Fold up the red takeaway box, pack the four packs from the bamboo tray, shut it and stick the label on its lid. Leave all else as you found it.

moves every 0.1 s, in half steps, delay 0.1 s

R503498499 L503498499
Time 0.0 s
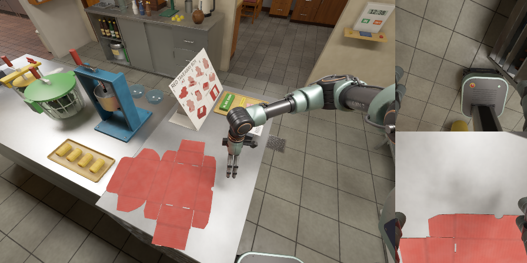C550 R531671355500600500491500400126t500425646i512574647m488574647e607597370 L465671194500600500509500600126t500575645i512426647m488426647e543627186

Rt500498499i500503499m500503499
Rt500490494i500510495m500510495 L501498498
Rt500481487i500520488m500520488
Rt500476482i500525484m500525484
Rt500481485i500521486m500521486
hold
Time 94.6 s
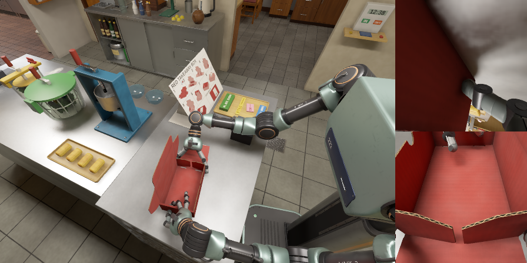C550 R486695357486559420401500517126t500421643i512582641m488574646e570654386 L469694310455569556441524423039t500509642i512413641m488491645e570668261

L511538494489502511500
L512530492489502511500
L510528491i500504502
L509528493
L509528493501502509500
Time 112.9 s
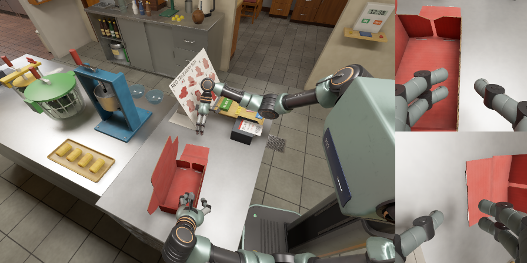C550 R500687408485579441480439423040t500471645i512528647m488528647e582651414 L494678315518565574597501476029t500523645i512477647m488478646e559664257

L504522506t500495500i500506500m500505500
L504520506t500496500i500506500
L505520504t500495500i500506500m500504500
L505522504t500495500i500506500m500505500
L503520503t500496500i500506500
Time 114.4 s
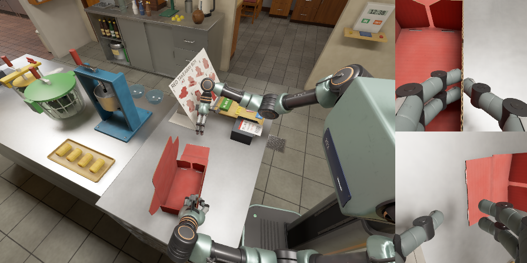C550 R500687408485579441480439424040t500471645i512528647m488528647e582651414 L495687317518565574597501476000t500508645i512494647m488494646e562665259

L508496527t500479488
L510498534
L511498537
L510498534500502500500
L510498534
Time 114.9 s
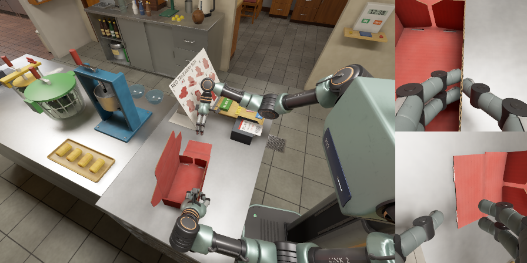C550 R500687408485579441480439423040t500471645i512528647m488528647e582651414 L497687324518565574597501476000t500507645i512494646m488494646e563665265

L510498534
L510498532
L508498518
hold
hold
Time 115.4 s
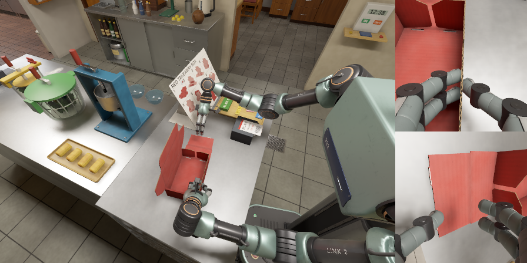C550 R500687408485579440480439424040t500471645i512528647m488528647e582651414 L499687333519565573597501475000t500507645i512494646m488494646e564665273

hold
hold
R508516497
R514532493499502502500
R512534492
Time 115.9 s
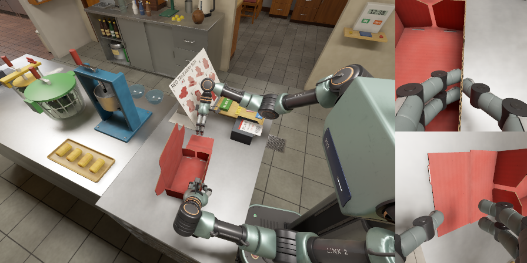C550 R500688408485579441480439423040t500471645i512528647m488528647e583652414 L499687333518565574597501475000t500507645i512494646m488494646e564665273

R508522492500502500500
R502512486
R498502480
R497500481
R499498487t500499501
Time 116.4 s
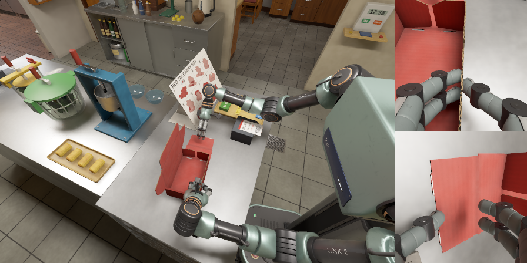C550 R501694405484579441479438424039t500472645i512528647m488528647e585654412 L499687332518565573597501475000t500508645i512494646m488494646e564665273

R499494491
R499484491
R500472489
R499460487
R496452479t500505500
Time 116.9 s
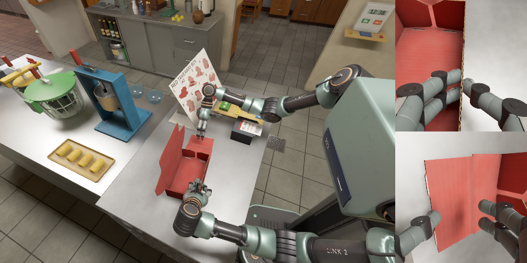C550 R501691404484579441479439424044t500467646i512528647m488528647e585654411 L499687332518565573597501475000t500508645i512494646m488494646e564665272

R493450469t500506499
R491454459t500507499
R490462455t500508499
R493476460t500508499
R498490480
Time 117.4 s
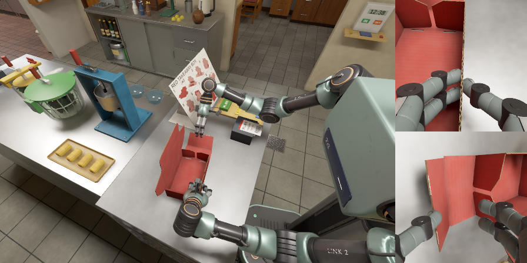C550 R499679397484580442479439423041t500470646i512528647m488528647e582654409 L499687332518565573597501475000t500508645i512494646m488495646e564665272

R511500531
R523506575t500499500
R521502565t500497500 L503498503
Rt500496501
hold
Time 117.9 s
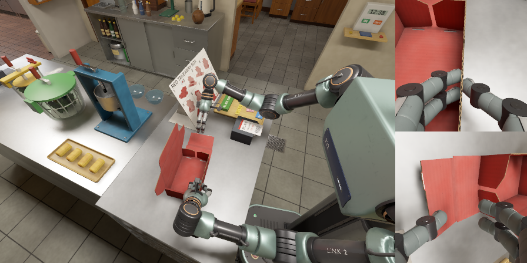C550 R501679405484579440479438424037t500474645i512528647m488528647e584652415 L499687333518565573597501475000t500507645i512494646m488494646e564665273

R500498494
R502498496t500499500
hold
R507520509500502500500t500506500i500495500m500495500
R516562524t500506500 Li500519490
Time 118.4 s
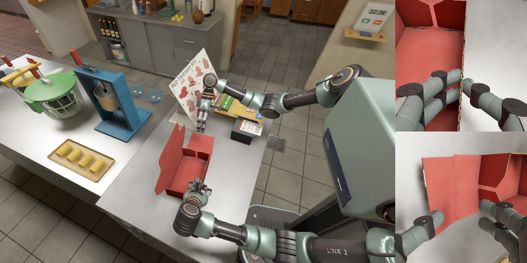C550 R501679405484579440479438424040t500471646i512528647m488528647e584652415 L499687333519565574597501475000t500507645i512494646m488494646e564665273

R514576514499502502500i500495500m500495500
R503562482496502505500t500505500i500495500m500495500
R493528460494500515500t500502500i500499500m500499500
R496498468491500527500t500506498i500496499m500496499
R501484483491500527500t500502499i500498499m500498499
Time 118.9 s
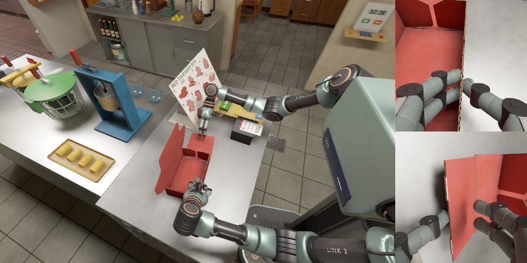C550 R502693404480576438481435426026t500479646i512522647m488522647e589655413 L499687333518565574597501475000t500507645i512494646m488494646e564665273

Rt500506498i500495499m500495499
Rt500509497i500493498m500493498
R499498497499500502500t500510497i500492498m500492498
Rt500496502i500501501m500501501
Rt500492503i500504502
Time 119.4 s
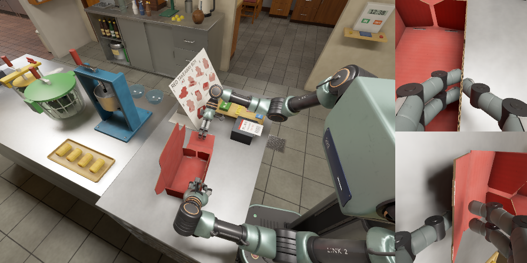C550 R502691403471570435490430429011t500488643i512515645m488515645e594657414 L499687333519565574597501475000t500508645i512495646m488494646e564665273

Rt500491503
Rt500503501i500497501m500497501
Rt500505500
Ri500495500m500495500
Rt500506500i500494500m500494500
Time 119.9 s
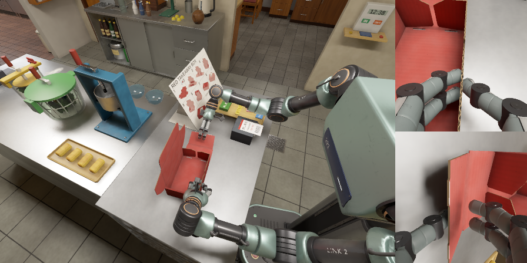C550 R502691402471570435490430429015t500484646i512516647m488516647e594657414 L499687333518565574597501475000t500508645i512494646m488494646e564665273

R503496499t500505500i500494500m500494500
Rt500505500m500495500
Rt500506500i500494500m500494500
Rt500506500i500494500m500494500
Rt500505497i500496498m500496498
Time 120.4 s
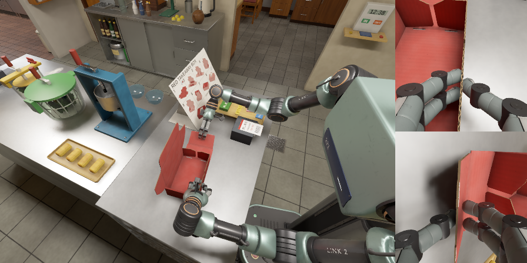C550 R502691403471570435490430429003t500489646i512509647m488509647e594657414 L499687333519565574597501475000t500507645i512494646m488494646e564665273

Rt500510494i500491495m500494496
Rt500514491i500488493m500491494
Rm500492496
Rt500514493i500488494m500491496
Ri500488495
Rt500513494
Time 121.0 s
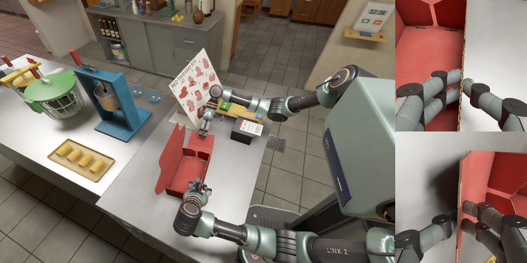C550 R502691402471570435490430429000t500492645i512508646m488505645e594657414 L499687333519565574597501475000t500507645i512495646m488494646e564665273

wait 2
R500474489512502496500
R496450479522502494500
R493440469525502493500
R493444465522502494500
R491450459515502495500
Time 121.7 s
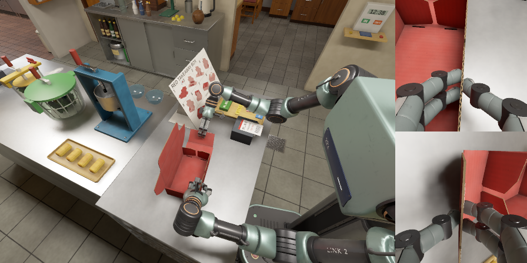C550 R501684399472579444486440421000t500492645i512507646m488505646e591658412 L499687333518565574597501475000t500508645i512495646m488494646e564665273

R488454456510502497500
R487458453508502497500
R488464450508500497500
R488470445507500499500
R487474443507500499500
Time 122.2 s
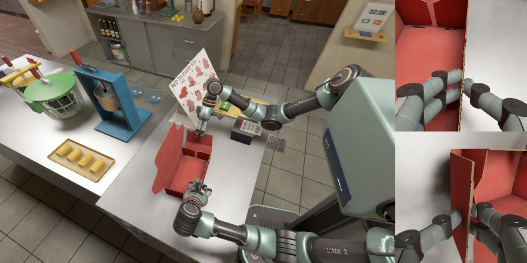C550 R498673388474585454483449416000t500493644i512507646m488506646e583658401 L499687333518565574597501475000t500508645i512495646m488494646e564665273

R487482443507500499500
R485486442507500499500
R487492452505500498500i500487494m500489495
R493496465
R497498481
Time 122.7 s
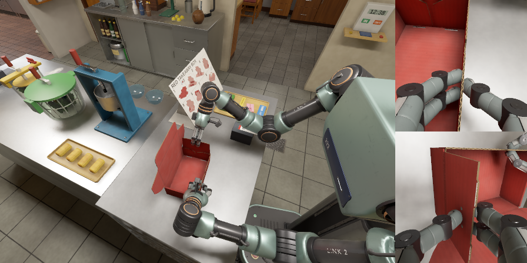C550 R494668374476588460482455413000t500493644i512508647m488507647e575658384 L499687332518565574597501475000t500508645i512495646m488494646e564665273

R501498492500500500500
Rt500511495i500486493m500486493
hold
R502498496497500501500t500508497i500489495m500489495
R500494494495500502500t500503499i500496499m500496499
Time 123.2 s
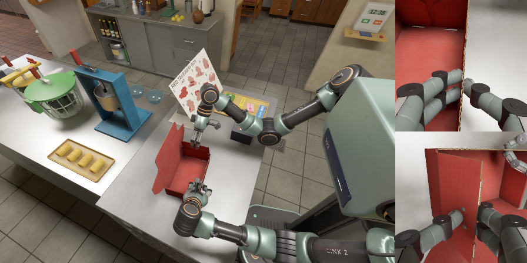C550 R493668372476589461481456412000t500493644i512508647m488508647e574658381 L499687332518565574597501475000t500508645i512495646m488494646e564665272

R502490490493500501500t500499500i500501500m500501500
R503488488492498503500t500498500i500502500m500502500
R503488493490498503500t500497500i500503499m500503499
R509496519486498503500t500497500i500504499m500503499
R515504547481498505500t500488500i500513499m500512498
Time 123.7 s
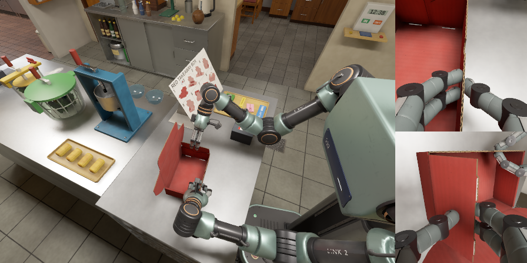C550 R493666370475586455483450415006t500489645i512512648m488512648e574658382 L499687332518565574597501475000t500508645i512495646m488494646e564665272

R522512563477498508500t500476500i500522499m500521499
R524518564475496507500t500479500i500517499m500517499
R521524559478496506500t500488500i500510500m500510500
R518526555480498507500i500502500
R521516565487498505500t500501500
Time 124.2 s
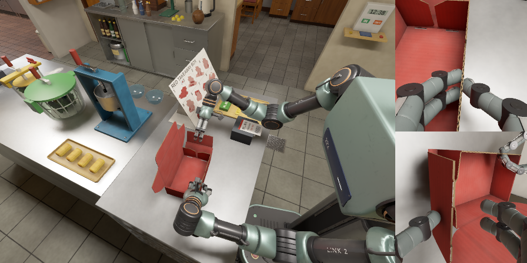C550 R498671386472574439488434426047t500467645i512530646m488530646e585658404 L499687333518565574597501475000t500508645i512495646m488494646e564665273

R525502575495500502500t500502500
R526492584497500501500
R527490582
R516490550
hold
